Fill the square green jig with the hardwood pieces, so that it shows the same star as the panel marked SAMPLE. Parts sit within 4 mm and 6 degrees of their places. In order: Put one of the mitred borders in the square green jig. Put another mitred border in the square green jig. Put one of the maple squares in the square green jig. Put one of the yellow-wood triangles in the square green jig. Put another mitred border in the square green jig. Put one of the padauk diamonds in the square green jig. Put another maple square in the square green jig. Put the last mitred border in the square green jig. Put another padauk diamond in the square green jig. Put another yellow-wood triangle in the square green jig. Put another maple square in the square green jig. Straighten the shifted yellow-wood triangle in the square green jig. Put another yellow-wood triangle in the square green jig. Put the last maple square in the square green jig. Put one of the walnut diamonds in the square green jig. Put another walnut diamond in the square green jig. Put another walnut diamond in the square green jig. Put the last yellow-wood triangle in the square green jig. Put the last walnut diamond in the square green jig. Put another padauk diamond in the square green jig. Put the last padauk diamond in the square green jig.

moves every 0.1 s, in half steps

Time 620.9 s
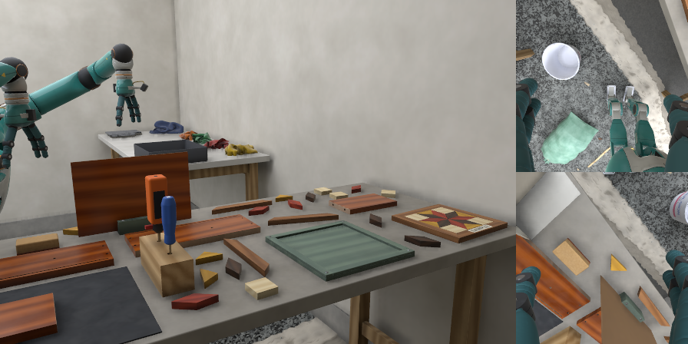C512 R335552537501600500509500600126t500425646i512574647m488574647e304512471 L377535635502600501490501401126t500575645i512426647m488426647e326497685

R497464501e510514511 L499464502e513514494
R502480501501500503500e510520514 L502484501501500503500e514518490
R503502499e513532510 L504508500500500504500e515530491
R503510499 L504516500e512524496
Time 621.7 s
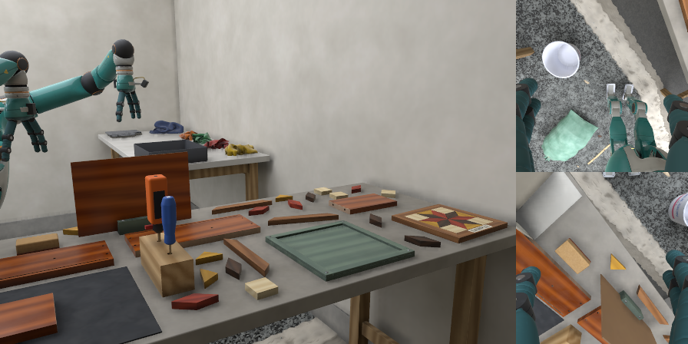C512 R335548537499600500510500600126t500425646i512574647m488574647e307518474 L378531635501600501490501401126t500575645i512426647m488426647e329502684

R513498525496492500500e517480522
R523496547491486499500e531458545
R532492562487482499500e540448565
R535494569485478498500e543450576
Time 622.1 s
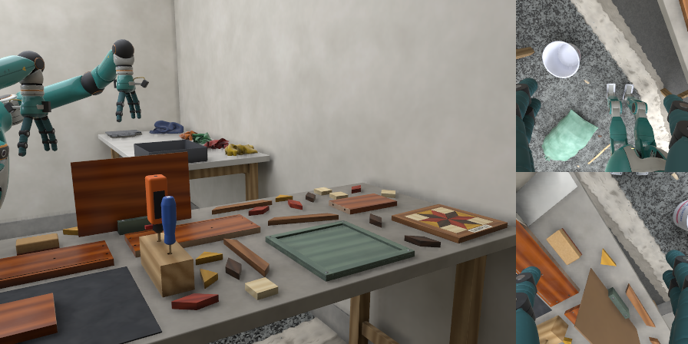C512 R341547547500600492498508600126t500425646i512574647m488574647e313510483 L378531635501600501490501401126t500575645i512426647m488426647e329502684

R533494565485480498500e534448575
R530494558488482497500e524450569
R524492548492486498500e512452557
R517496534494490499500e507466542
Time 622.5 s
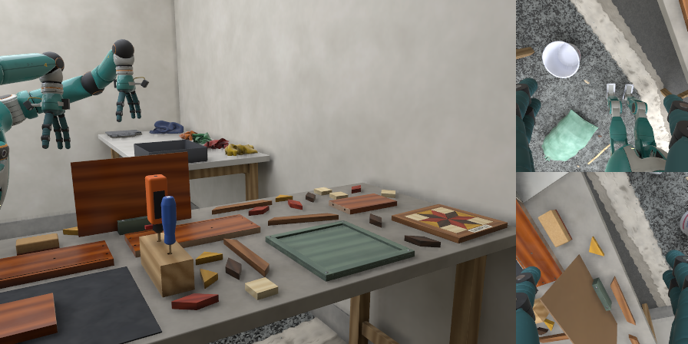C512 R347546559502599484486516598126t500425646i512574647m488574647e319500499 L378531635501600501490501401126t500575645i512426647m488426647e329502684

R508498517497494498500e502482520
hold
R500498500
hold
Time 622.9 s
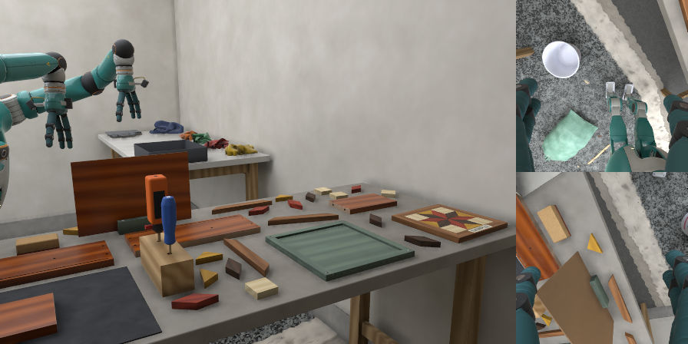C512 R348546560503598483484517597126t500425646i512574647m488574647e319497501 L378531635501600501490501401126t500575645i512426647m488426647e329502684

B501500500
B508503501
B519507502
B532512503
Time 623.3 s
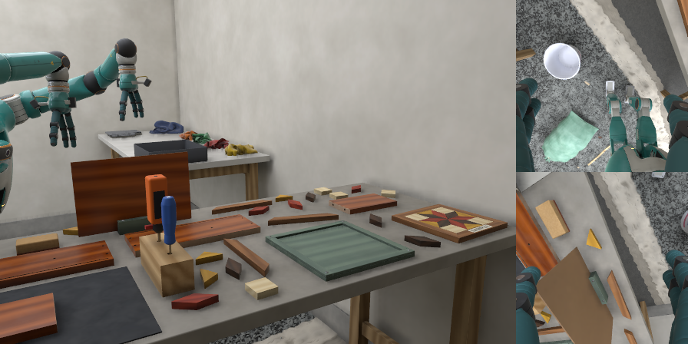C512 R352545562504599483484517597126t500425646i512574647m488574647e323497502 L382530637501600501490501401126t500575645i512426647m488426647e333502685

B543516504
B551520505
B555521506
B556521506
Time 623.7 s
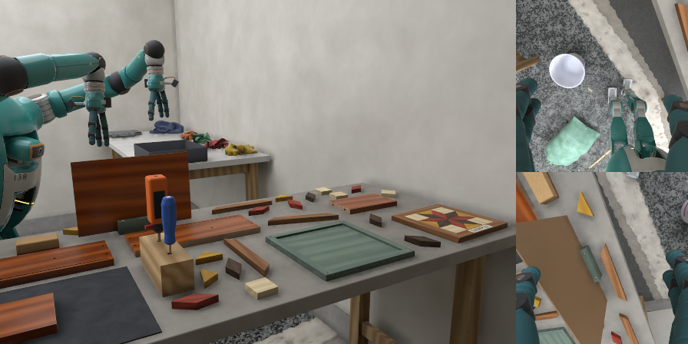C512 R377546570503598483482517597126t500425646i512574647m488574647e347497510 L406531646501600501492501400126t500575645i512426647m488426647e353502692

R500500500 L500500500 B554521506
B550519505
B542516504
B532512503
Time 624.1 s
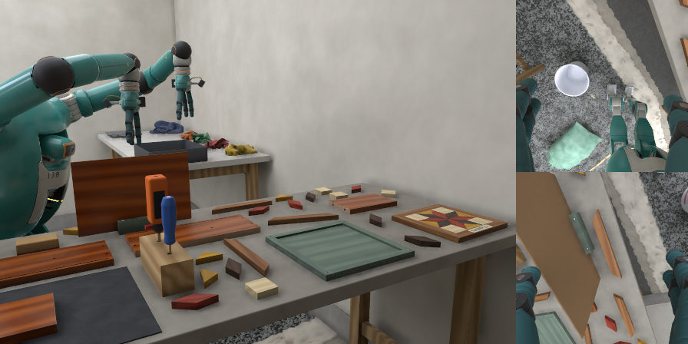C512 R398546578503598483481517597126t500425646i512574647m488574647e371497518 L426532654500600500493500400126t500575645i512426647m488426647e375502700

B520508502
B509503501
B508498502
B519493504
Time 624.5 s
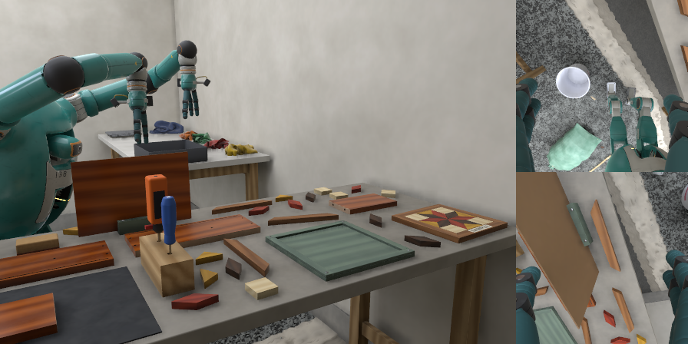C512 R404545580504598483480518596126t500425646i512574647m488574647e378497520 L431530656501600500494500400126t500575645i512426647m488426647e381502702

B534489506
B546486508
B554485509
B556484509
